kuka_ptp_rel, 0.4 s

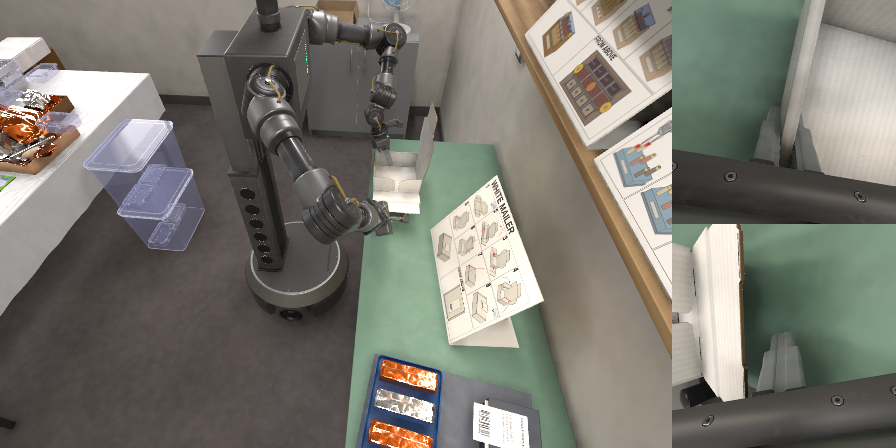R joints 69 58 -122 111 -5 -9 -63, 439 -243 30, 32 58 -75, 20 -81 -55, 0. L joints 78 20 -123 114 -42 -46 -10, 449 102 26, 38 -20 -90, -3 -98 21, 9. Torso joints 810. Base. Camera 339 -1091 978, -7 65 -75, 100 8 -2

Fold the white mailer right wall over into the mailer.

R: PTP_REL {A1 1.18, A2 0.82, A3 0.76, A4 1.27, A5 -0.94, A6 1.92, A7 0.61}
R: GRIP(0.4)
L: PTP_REL {A1 1.65, A2 -10.03, A3 -0.34, A4 -3.13, A5 -17.77, A6 1.91, A7 15.74}
L: GRIP(5.9)
